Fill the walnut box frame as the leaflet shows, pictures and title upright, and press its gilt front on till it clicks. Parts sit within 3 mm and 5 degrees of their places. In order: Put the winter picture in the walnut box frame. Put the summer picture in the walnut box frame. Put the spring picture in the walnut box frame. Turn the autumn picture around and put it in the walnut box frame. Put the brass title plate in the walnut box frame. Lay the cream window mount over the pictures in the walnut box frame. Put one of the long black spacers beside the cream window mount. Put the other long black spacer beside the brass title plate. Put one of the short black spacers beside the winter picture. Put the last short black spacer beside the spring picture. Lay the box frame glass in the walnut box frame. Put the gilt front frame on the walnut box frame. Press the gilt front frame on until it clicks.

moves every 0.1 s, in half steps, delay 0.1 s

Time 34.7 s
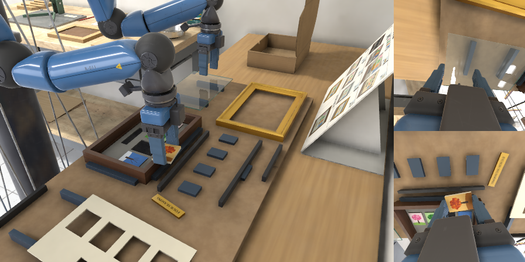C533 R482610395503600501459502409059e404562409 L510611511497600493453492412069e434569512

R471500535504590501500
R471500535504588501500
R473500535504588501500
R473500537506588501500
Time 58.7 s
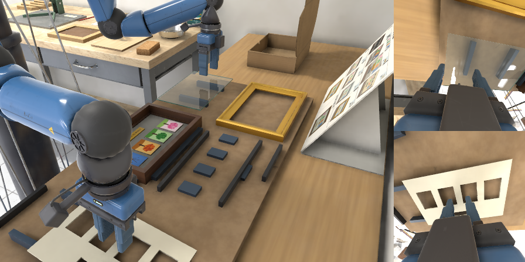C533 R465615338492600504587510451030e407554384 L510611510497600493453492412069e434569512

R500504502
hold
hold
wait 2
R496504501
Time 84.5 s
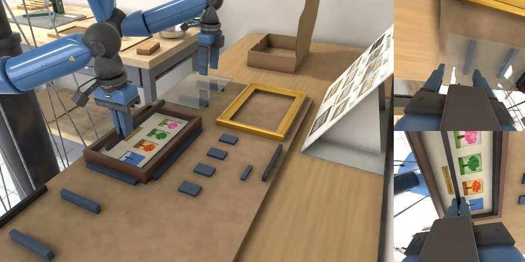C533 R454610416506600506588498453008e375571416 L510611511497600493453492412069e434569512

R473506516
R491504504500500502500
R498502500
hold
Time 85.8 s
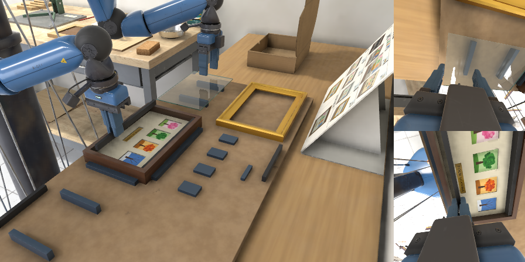C533 R449613419504600507588500453008e369571416 L510611511497600493453492412069e434569512

R497504497
R497500495
R499502496
R500504498
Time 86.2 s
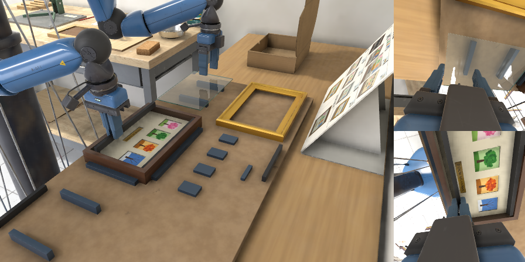C533 R449614418504600507588500453008e369571416 L510611511497600493453492412069e434569512

R500508498
R498512500
R498514500
R500514500498498500500
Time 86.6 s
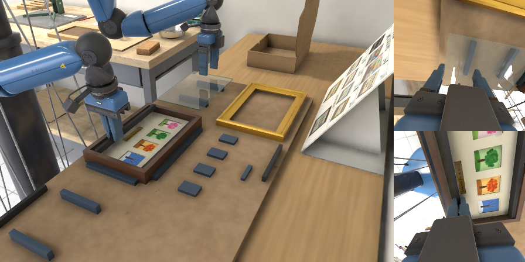C533 R449616418504600507588500453008e368571416 L510611511497600493453492412069e434569512

R500510500
R500506502498500500500
hold
hold
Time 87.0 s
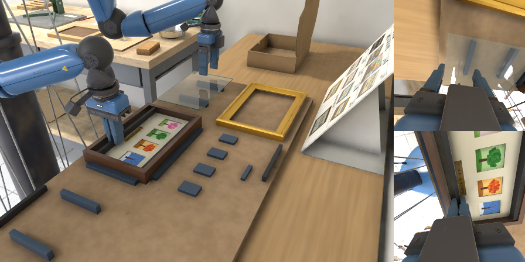C533 R449618418503600505588500453008e368571416 L510611511497600493453492412069e434569512

hold
R500500500500500500506
hold
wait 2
R500494500
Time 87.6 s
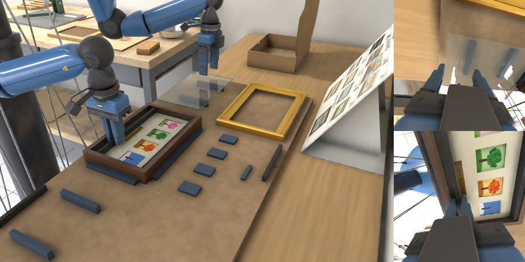C533 R449618418503600505588500453014e368571416 L510611511497600493453492412069e434569512

R498484500
R505480503498500502500
R516484507
R531490512495500503500
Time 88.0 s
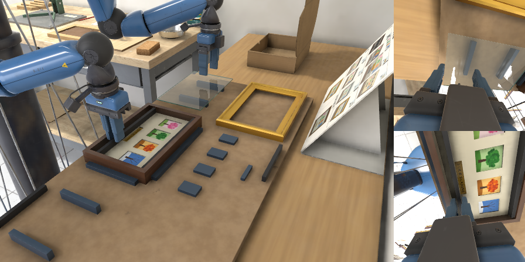C533 R449615418502600505588500453014e369571416 L510611511497600493453492412069e434569512

R549496518493500504500
R545504519493500504500
R523514509
R505520503
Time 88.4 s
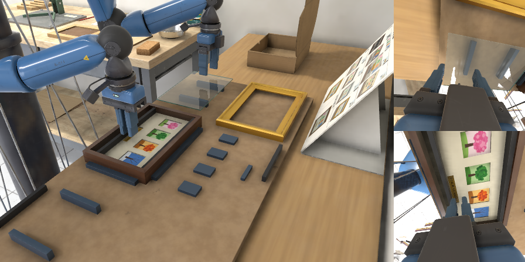C533 R458615421500600500588500453014e379570417 L510611511497600493453492412069e434569512

R498516500 L498498500
R490510502
R483504508
R478500511
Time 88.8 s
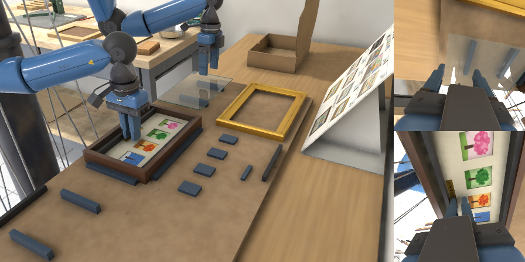C533 R458618422500600500588500453014e379570417 L510611511497600493453492412069e434569512

R480500511
R485500507
R495500503
R502500500
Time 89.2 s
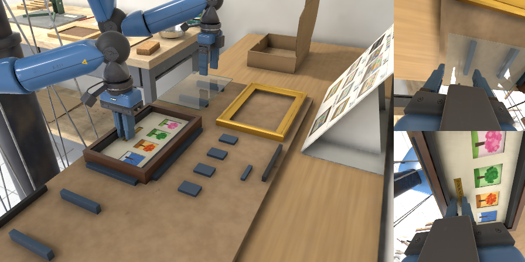C533 R454618424500600500588500453013e375571417 L510611511497600493453492412069e434569512

hold
hold
hold
R500488500
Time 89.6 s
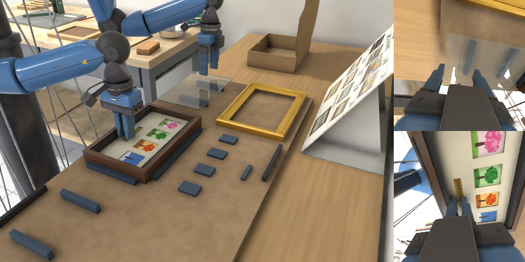C533 R454618424500600500588500453014e375571417 L510611511497600493453492412069e434569512

R498474498500500500508
R495466495
R491464486
R473476463
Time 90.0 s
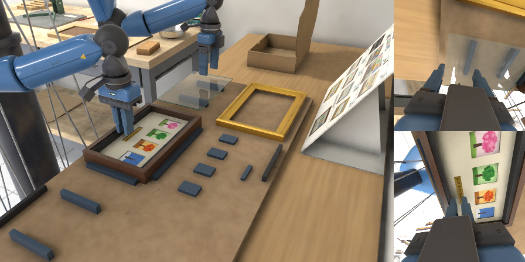C533 R454614424500600500588500453015e376571417 L510611511497600493453492412069e434569512

R453490437
R442498421
R436500414
R434500412
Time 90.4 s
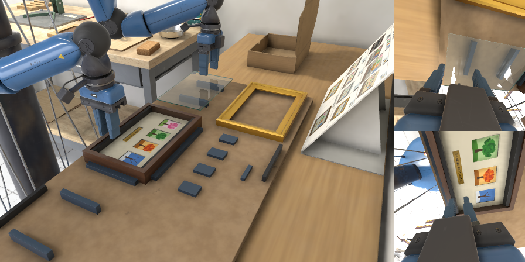C533 R445610411500600500588500453022e368571416 L510611511496600493453492412069e434569512

R436500414
R436500412
R436500412498498500500
R436500412
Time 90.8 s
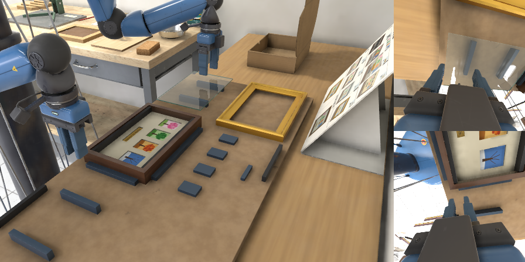C533 R431610392500600501588500453022e358571419 L510611511497600493453492412069e434569512

R436500412
R438502415
R447504426
R467514452
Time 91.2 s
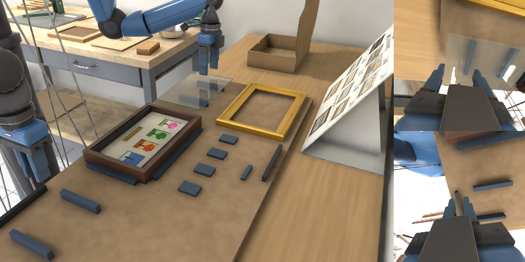C533 R416610374500600501589500454022e357571423 L510611511497600493453492412069e434569512

R485522477
R494522491
R499514496
R500508500
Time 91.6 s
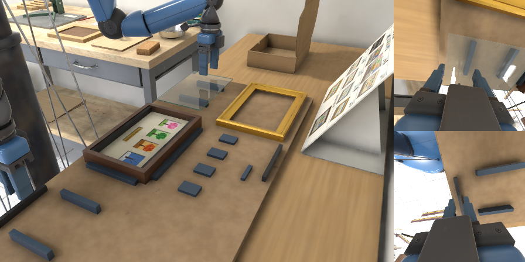C533 R412614367500600500589500454022e357571423 L510611511497600493453492412069e434569512

R500502500
hold
hold
hold
R500504500
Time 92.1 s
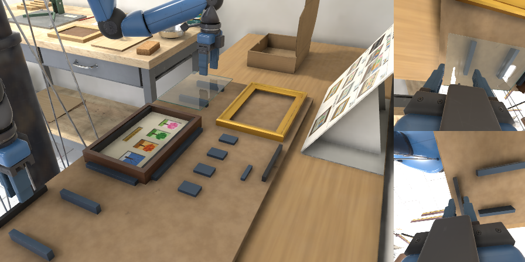C533 R412615367500600500589500454022e357571424 L510611511497600493453492412069e434569512

R498512500500498500500
R498522500
R500528498
R500522500
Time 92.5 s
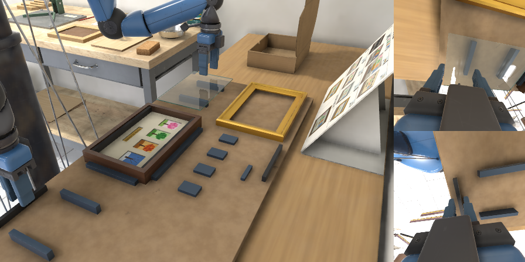C533 R411619367500600500589500455022e357571424 L510611511497600493453492412069e434569512

R500512500
R500506500
hold
hold
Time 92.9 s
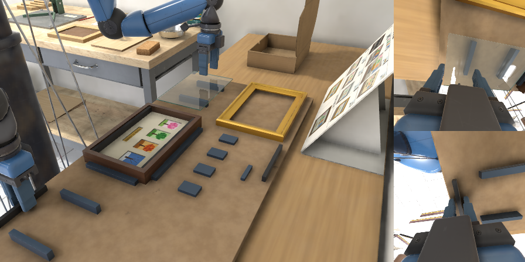C533 R412622367500600500589500455022e357571424 L510611511497600493453492412069e434569512

R498498500500500500484
hold
R500500500
hold
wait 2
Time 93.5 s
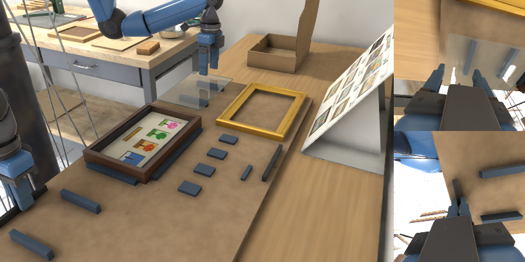C533 R411622367500600500589500455008e357571424 L510611511497600493453492412069e434569512

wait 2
R500490500
R500478500
R500460500
R500448502500498500500
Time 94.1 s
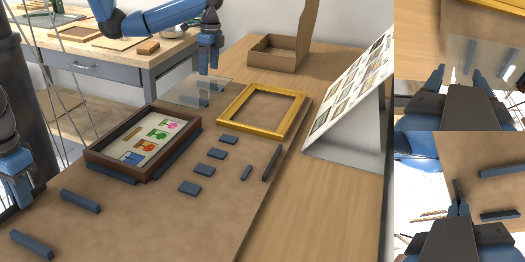C533 R412619367500600500589500455008e357571424 L510611511497600493453492412069e434569512

R508458508502490502500
R520476518502478502500
R545490535500454502500
R563498554502432502500
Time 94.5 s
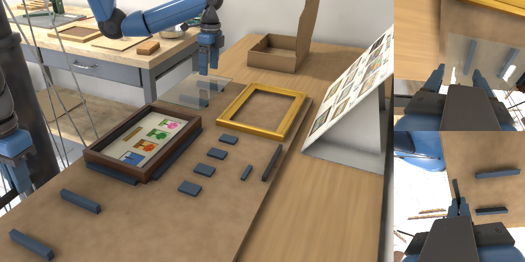C533 R414611369499600500593501463008e358571422 L510611511497600493453492412069e434569512

R573500564502418502500
R580500568504412501500
R581500570504412501500
R581500570504412499500
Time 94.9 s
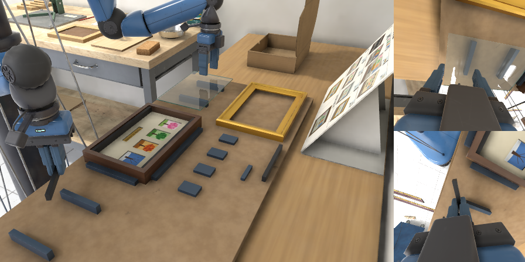C533 R429610382497600501598503520008e362571417 L510611511497600493453492412069e434569512

R580500568506412499500
R576500565506416501500
R561502552504434501500
R543504536504454499500
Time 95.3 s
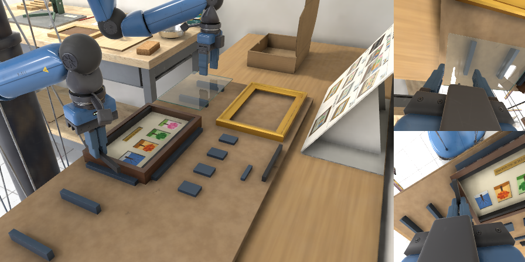C533 R447610396495600501565502576008e374571414 L510611511497600493453492412069e434569512

R523504520503474497500
R508504507
hold
hold
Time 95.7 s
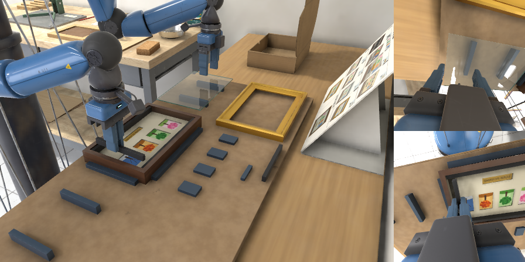C533 R453611401496600502546500589008e378570414 L510611511497600493453492412069e434569512

hold
hold
hold
hold
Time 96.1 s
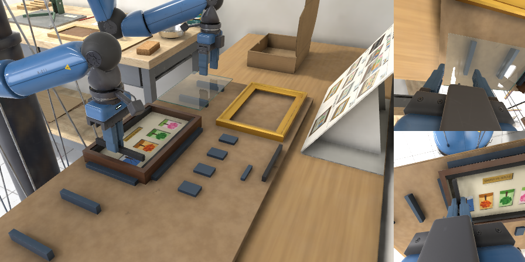C533 R453612401496600502547500588008e378570414 L510611511497600493453492412069e434569512

R498500500
R498504500
R498510500
R498510500
R500508498
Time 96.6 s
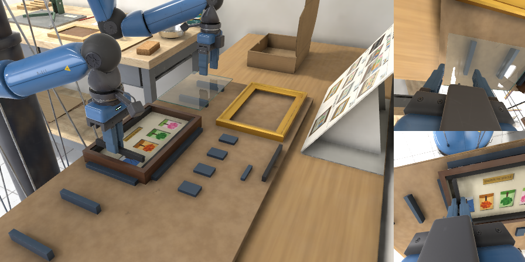C533 R452613401496600502547500588008e378570414 L510611511497600493453492412069e434569512

R503504497
R507502496
hold
R502502500
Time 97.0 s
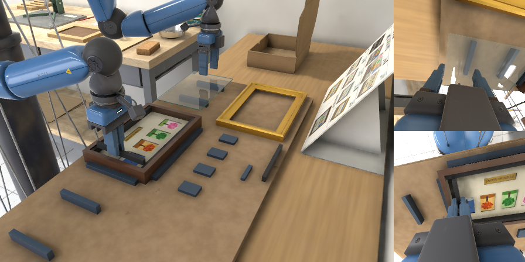C533 R453614401496600502547500588008e378570414 L510611511497600493453492412069e434569512

R500508500
R500512500
R500514500500500498500
R498512500497500495500
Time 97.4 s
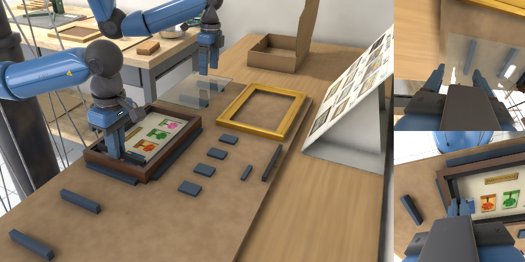C533 R453616401496600502547500588008e378570414 L510611511497600493453492412069e434569512

R498508500497500495500
R498504500497500495500
R498502500
hold
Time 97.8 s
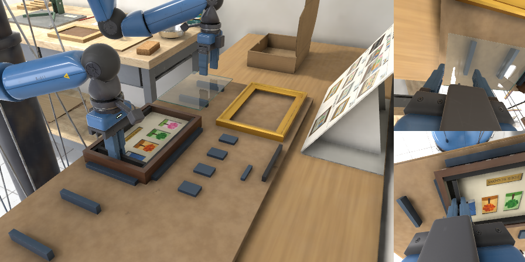C533 R453618401500600500547500588008e375571414 L510611511497600493453492412069e434569512

hold
R500500500500500500506
hold
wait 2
R500498500
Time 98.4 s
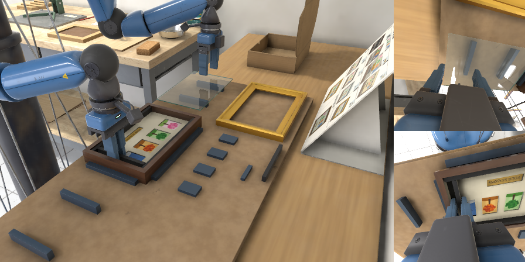C533 R453618401500600500547500588014e375571415 L510611511497600493453492412069e434569512

R500490500
R500482502
R504482507
R507486515
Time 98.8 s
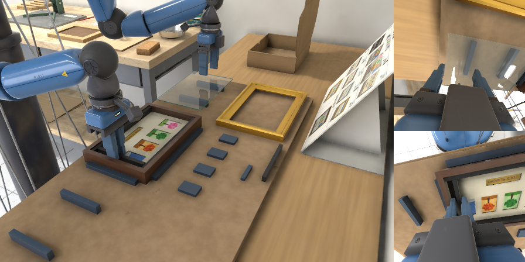C533 R453616401500600500547500588014e375571415 L510611511497600493453492412069e434569512

R512492526
R515500532500502502500
R511510522
R504518507
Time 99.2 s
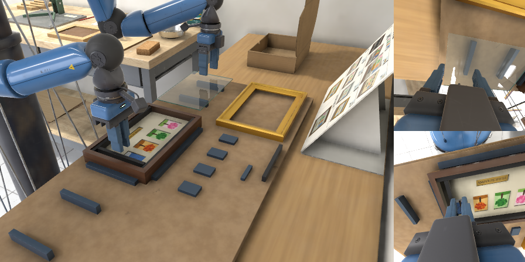C533 R455614406500600500547500588014e378571415 L510611511497600493453492412069e434569512

R500518500
R497514497
R493508487
R489502480
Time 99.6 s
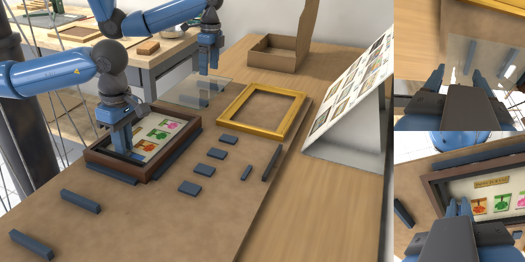C533 R456618407499600500547500588014e377571415 L510611511497600493453492412069e434569512

R489500480
R490500484
hold
R500498500
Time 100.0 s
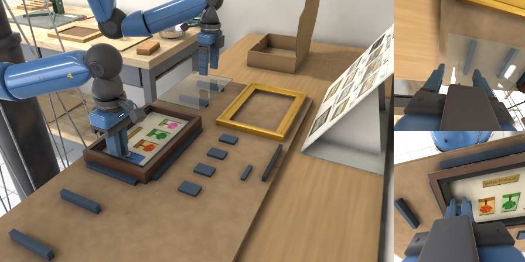C533 R454618403499600500547500588014e376571415 L510611511497600493453492412069e434569512

hold
hold
hold
R500490500 L505498487500494500500
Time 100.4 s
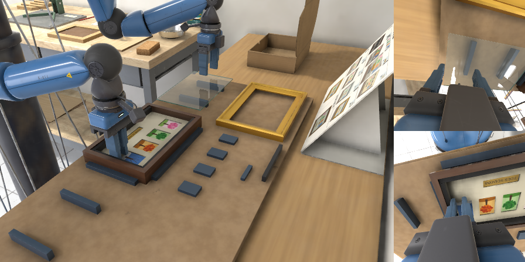C533 R454618403499600500547500588014e376571415 L510611511497600493453492412069e434569512

R500476500 L512496469498486500500
R499460496500500498500 L522490440498476498500
R500448492499500494500 L531486415497464497460
R503436475496500482500 L536484402495458497460
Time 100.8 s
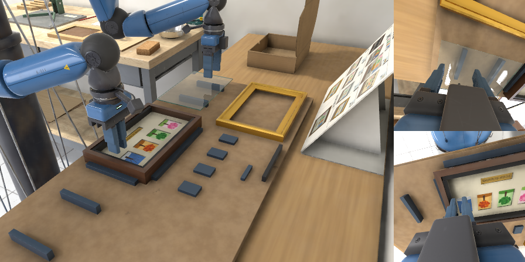C533 R454611402501600499547500588014e376571415 L514609501498600492466492406069e436569511

R503424458494500473500 L539486397495456497460
R502420452491500469500 L539484397495456497500
R502424454492500471500 L537484398493458497500
R502450471494500481500 L537484398493458497466
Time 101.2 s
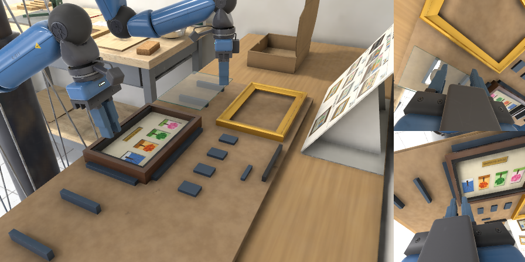C533 R454595394521598494547495588014e372571415 L522606479503599489498489401049e443566505

R501478487 L539484397493456497500
R501494496500500498500 L541486399493456497500
L539486399491456498500
L539484397492456500500
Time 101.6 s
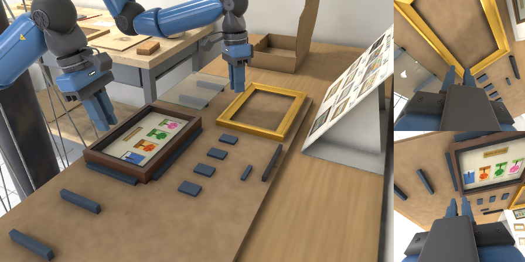C533 R454590391527596493547494588014e371571415 L530603456509599487531485406022e452562496

L539482397492458500500
L539482397491458498500
L537484400491456498500
L537484400492456500500
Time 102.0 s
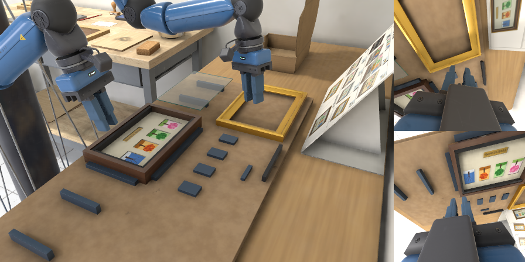C533 R454590391527596493547494588014e371571415 L538600433514598485559480422022e461553485

L540484401492458500500
L539484406492460500500
R500500500 L534486413492462500500
L524488440494474499500
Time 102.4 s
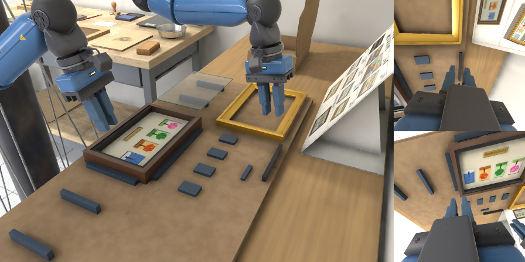C533 R454590391527596493547494588014e371571415 L546597412518597485581477446022e471539471

L514492468496486499500
L506496489
L502498498500498500500
hold
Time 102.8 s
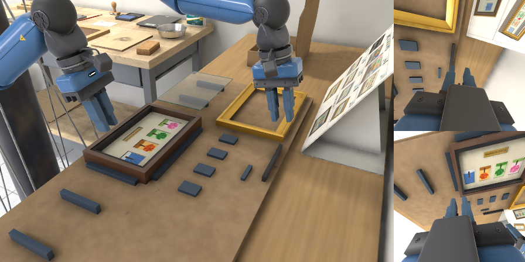C533 R454590391527596493547494588014e371571415 L549596405519597484586476455022e475528464

hold
hold
hold
R500502500 L500502500
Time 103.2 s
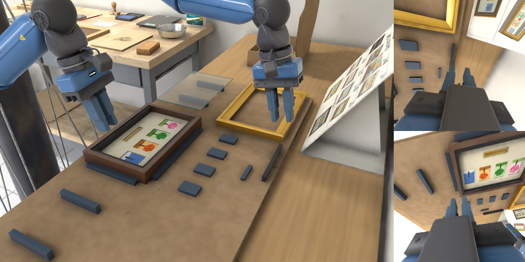C533 R454590391527596493547494588014e371571415 L549596405519597485586476455022e476527463

R500514500e500516500 L500514502e498518502
R498530500e500534500 L500530502e498538502
R498544500e500544500 L500544500e498546500
R502552500e496544501 L502550498e502542500
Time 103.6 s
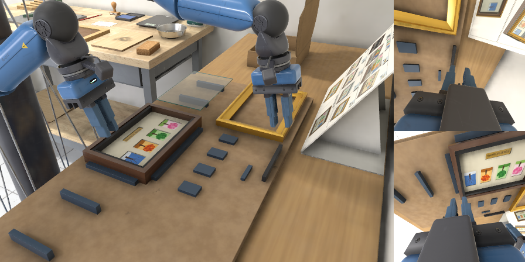C533 R454595391527596493547494588014e371575415 L549601405519597485586476455022e475531463

R502552500e496542501 L500552498e502540500
R498546500e496542501 L500546500e500540500
R498540500e500542500 L500540500e500544500
R498534502e504542499 L500534502e498548502
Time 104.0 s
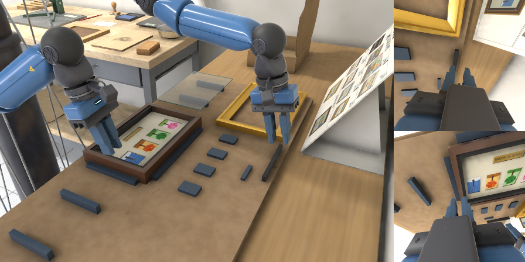C533 R454606391527596493547494588014e370585415 L549612405519597485586476455022e476540463

R500522502e506534499 L500522500e497542503
R500508500
L500500500
hold
